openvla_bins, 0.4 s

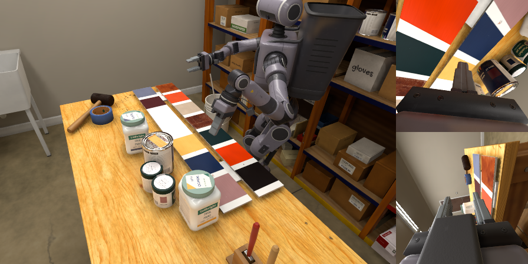R -51 -379 1433, -85 37 -36, 7 77 63, 46. L 58 -3 936, -39 84 39, -51 15 -85, 0. Camera 1588, 2 -82 -57

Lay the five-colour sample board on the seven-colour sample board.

111 140 129 106 130 142 125 155 179 75 90 123 121 0
